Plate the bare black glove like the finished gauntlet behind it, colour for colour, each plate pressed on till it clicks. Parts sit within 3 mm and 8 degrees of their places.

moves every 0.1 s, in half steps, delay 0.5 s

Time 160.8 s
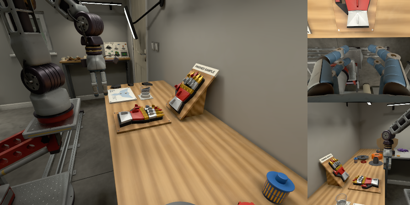C525 R443555399501600500535500406045t519469646i518530647m482530647r482470647e366440418

hold
hold
hold
hold
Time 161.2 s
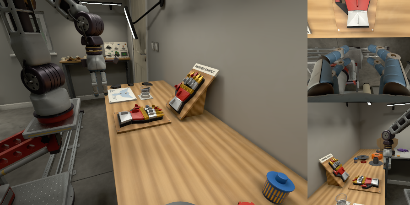C525 R443555399500600500535500406045t519469646i518530647m482530647r482470647e367440418

hold
hold
hold
hold
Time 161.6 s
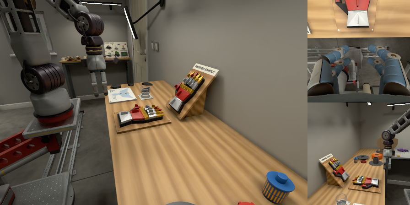C525 R443555399500600500535500406045t518469646i518530647m482530647r482470647e367440418

done
